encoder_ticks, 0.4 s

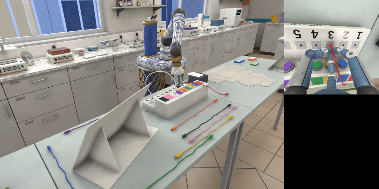R joints 28 45 -20 93 28 50 -126, 450 -308 82, 5 13 -99, 44 89 14, 3, tips 0 -11 146, 8 7 147, -6 3 145. Torso joints 583. Base. Camera 1213 -1290 593, -70 58 -42, 66 75 -4
2367,2562,1823,3109,2370,2614,614,3,0,-11,146,8,7,147,-6,3,145,583,0,0,2048

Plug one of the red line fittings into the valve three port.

2367,2562,1823,3109,2370,2615,614,59,0,-38,147,33,18,146,-32,18,146,583,0,0,2048
